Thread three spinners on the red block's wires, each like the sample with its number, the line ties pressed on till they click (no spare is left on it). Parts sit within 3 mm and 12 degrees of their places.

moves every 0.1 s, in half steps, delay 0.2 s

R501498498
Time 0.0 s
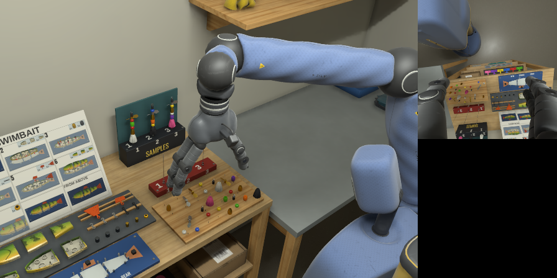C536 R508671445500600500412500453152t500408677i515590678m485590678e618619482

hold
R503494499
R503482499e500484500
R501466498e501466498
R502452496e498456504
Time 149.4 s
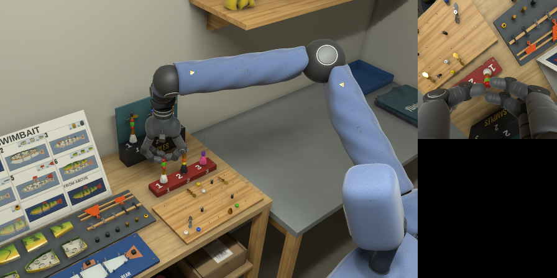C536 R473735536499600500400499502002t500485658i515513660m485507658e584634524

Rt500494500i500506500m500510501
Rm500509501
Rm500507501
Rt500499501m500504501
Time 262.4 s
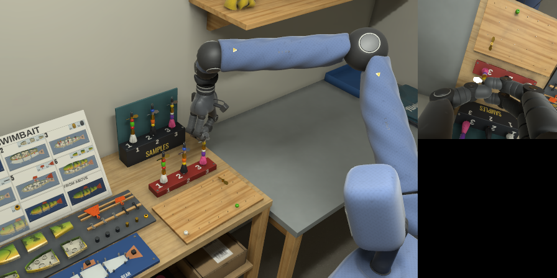C536 R505725559499600501443500418000t500496653i515504657m485504657e613628532

Ri500493496m500493496
hold
R501518498t500506496
R501522498i500494497m500494497
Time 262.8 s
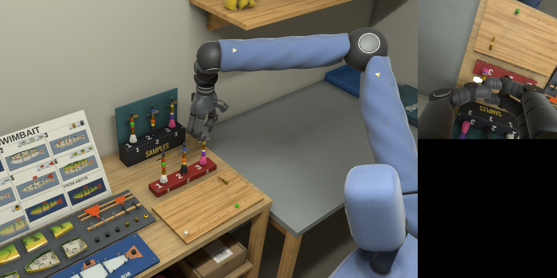C536 R505726559499600501443500418000t500496653i515504656m485504657e613628532

R501524498
Rt500505497i500495497
Ri500496498m500495498
Rm500496498
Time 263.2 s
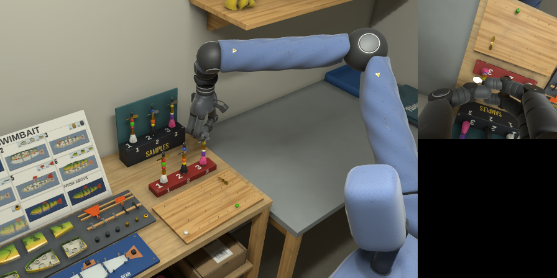C536 R505726559499600501443501418000t500496651i515504655m485504655e613628532

R503522499t500505498
R503524499t500504498i500497499m500497499
R501528498
R501530498
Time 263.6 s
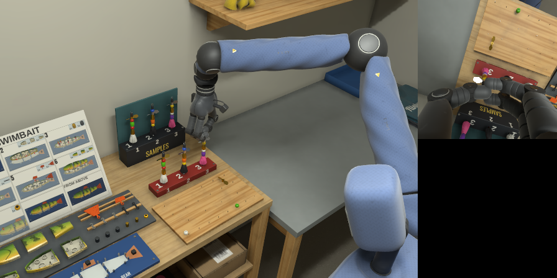C536 R505726560499600501443501418000t500495650i515504654m485504654e613628532

Rt500503499i500498500m500498500
R503530499
hold
Rt500503500i500498501
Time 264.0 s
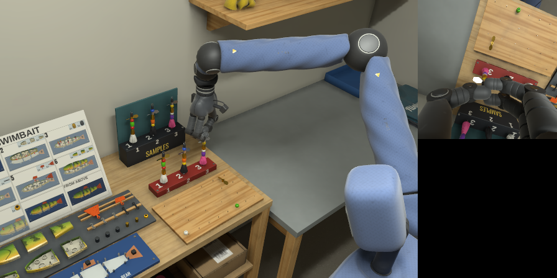C536 R505726560499600501443501418000t500495649i515504653m485504653e613629532

hold
hold
R500530500
hold
hold
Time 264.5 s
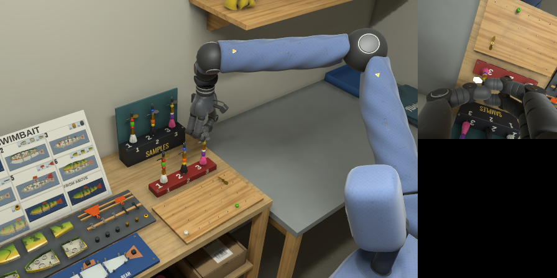C536 R505726560499600501443501418000t500495649i515504653m485504653e613629532

R499530497
R500530496
R503528495
R504528496
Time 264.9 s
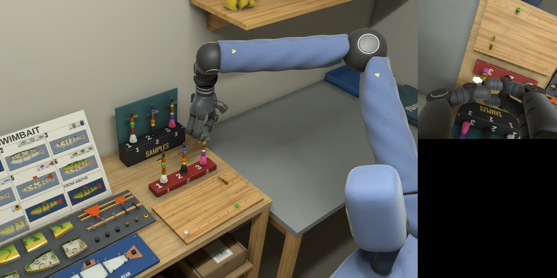C536 R504726560499600501443501418000t500495649i515504653m485504653e612629532

hold
R505530498
R504530500
hold
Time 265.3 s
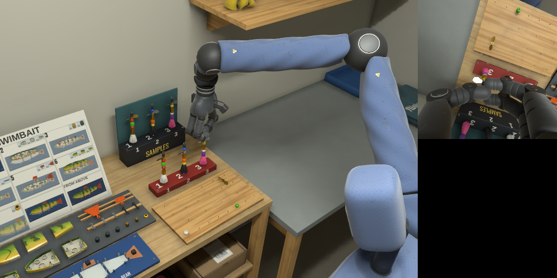C536 R505726559499600501443501418000t500495649i515504653m485504653e613629532

R502530501
R499530502
R498530499
hold
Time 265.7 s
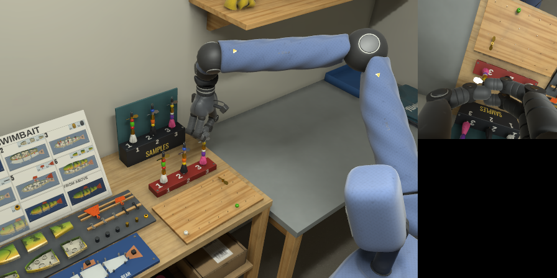C536 R505726560499600501443501418000t500495649i515504653m485504653e613629533

R501530498
hold
hold
R498506495e497500501
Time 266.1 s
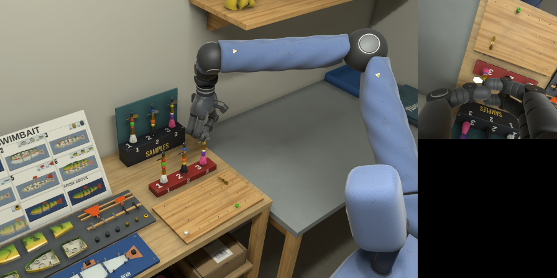C536 R505726560499600501443501418000t500495649i515504653m485504653e613629533

R497484492e496490489
R496470491
R500462491t500501500i500500501m500500501
R502472492t500498501i500502502m500502502
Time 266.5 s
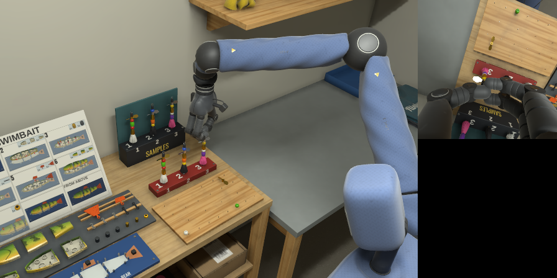C536 R504725559500600500443500418000t500495651i515504655m485504655e612628531

Rt500495503i500505503m500505503
Rt500492504i500507504m500507504
Rt500493504
Rt500502500i500498500m500498500
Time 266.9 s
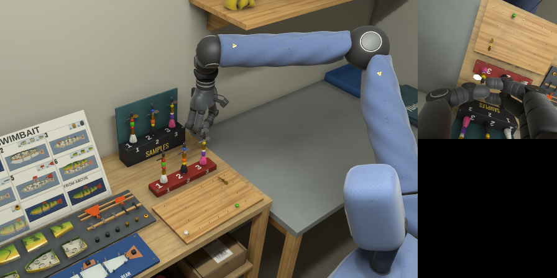C536 R504721559500600500443500418000t500492653i515507657m485507657e613625529

Rt500512494i500490495m500490495
Rt500486502i500514501m500514501
R501498494500502500500t500477503i500522502m500522502
R501496489500504500500t500471506i500527508m500527508
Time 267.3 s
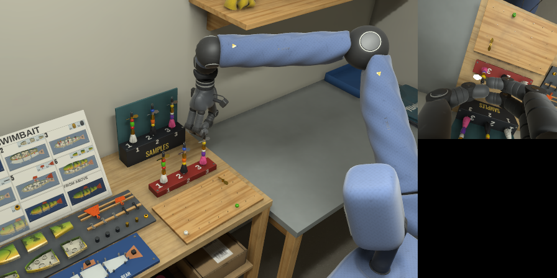C536 R504721559500600500443500418000t500493653i515506657m485506657e613625529

R501496485500504500500t500478512i500526516m500526516
R501494480500504500500t500481517i500517514m500517514
R504494475500506500500i500509508m500509508e502490492
R504492469500508500500t500494507i500505504m500505504e505480480
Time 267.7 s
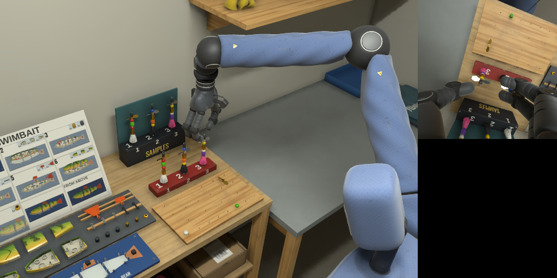C536 R505720557500600500441500419055t500461664i515538670m485538670e613625529

R504490464500508500500e507482481
R504488460500506500500
R506490456500508500500
R506490452500508500500t500501500i500499500m500499500
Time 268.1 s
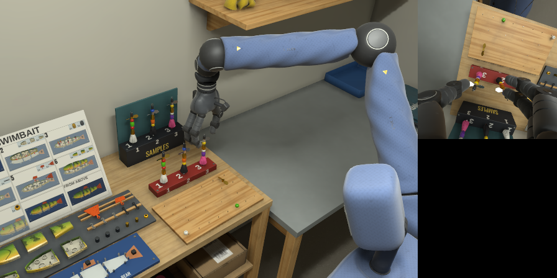C536 R506719550500600500437500422072t500452675i515546676m485546677e615622526

R506488452500508500500
R506486452500508500500
R506488452500508500500
R506490452498508499500e506494496
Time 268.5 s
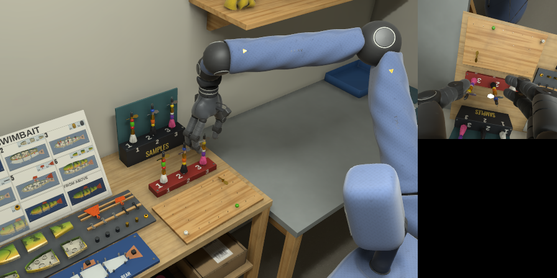C536 R507717541499600501432500426071t500453675i515546677m485546677e618620525

R504488451498508499500
R505488449500508500500
R506488452500508500500e509492491
R507488454498506499500e508480475
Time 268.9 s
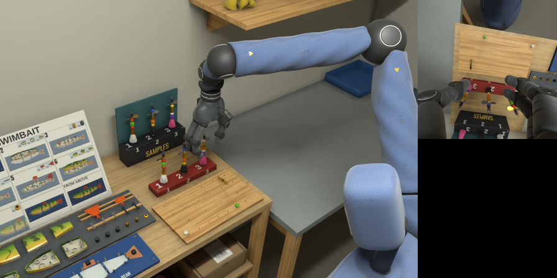C536 R508715531500600501428500431070t500453675i515546677m485546677e620618523

R505488458498506499500e506478474
R503492463500506500500e506488487
R503492472500506500500
R504494479498506499500
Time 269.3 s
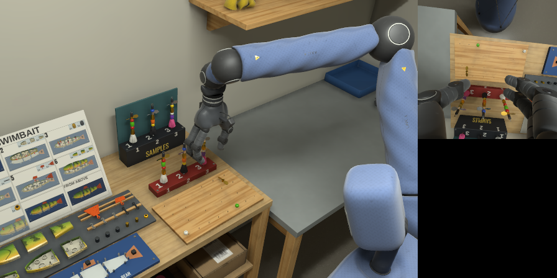C536 R510713522500600501424500435070t500453675i515546677m485546677e622614519

R501496485
R500498491500502500500
hold
hold
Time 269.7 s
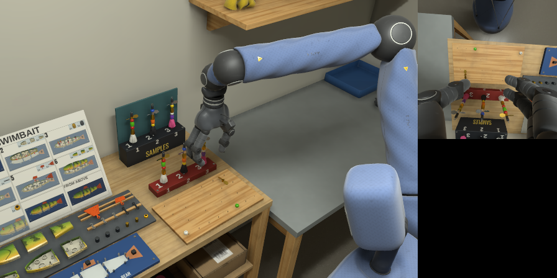C536 R510712518500600500422500437070t500453675i515546677m485546677e623614518

hold
hold
hold
hold
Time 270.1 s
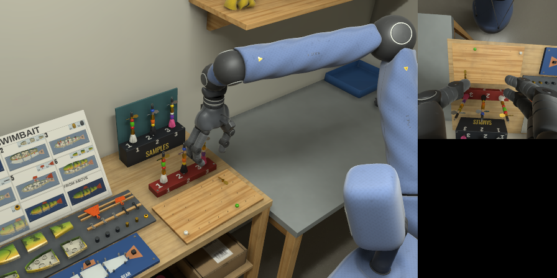C536 R510712518500600500422500437070t500453675i515546677m485546677e623614518

hold
hold
hold
hold
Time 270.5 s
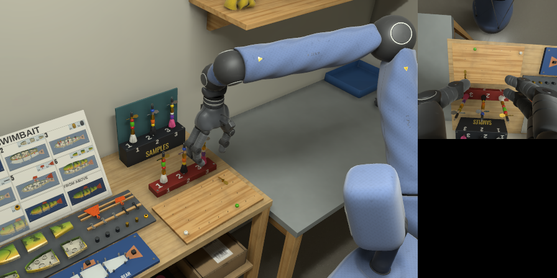C536 R510712518500600500422500437070t500453675i515546677m485546677e623614518

done
